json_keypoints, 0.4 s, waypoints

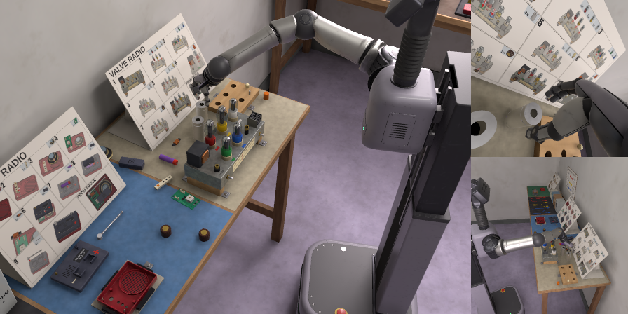R 646 -189 120, 0 0 -100, 66 -75 0, 59, tips 13 3 105, 20 75 105, 5 74 105, -8 34 55. Base. Camera 311 1227 1289, 11 -70 -71, -99 -16 1
{"arm": {"points": [646.0, -189.2, 239.7, 620.0, -159.2, 119.8, 672.1, -218.2, 119.6], "thumb": [12.9, 3.5, 104.9], "index": [20.3, 75.1, 105.5], "middle": [4.8, 74.5, 105.3], "ring": [-8.4, 34.1, 55.2]}, "base": [0.0, 0.0, 0.000]}

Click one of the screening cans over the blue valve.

{"arm": {"points": [646.7, -189.3, 231.7, 620.8, -159.5, 111.9, 671.9, -217.9, 111.5], "thumb": [12.9, 4.4, 104.9], "index": [20.3, 73.1, 105.5], "middle": [4.9, 72.5, 105.3], "ring": [-8.4, 34.1, 55.3]}}
